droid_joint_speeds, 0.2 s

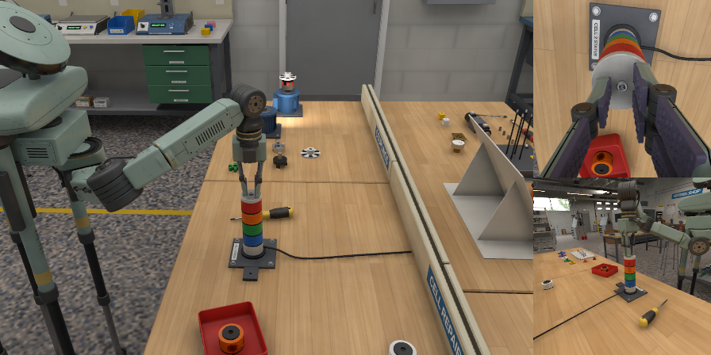R joints 57 111 -69 88 -69 110 -57, 715 -79 219, 0 0 -100, 99 10 0, 19. Torso joints 573. Base. Camera 838 -1132 848, -7 87 -49, 100 7 -2

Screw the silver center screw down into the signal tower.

[-0.01, -0.04, 0.03, 0.01, -0.04, 0.02, -2.09, 0.84, 0.006, 0.000, 0.000, 0.00]
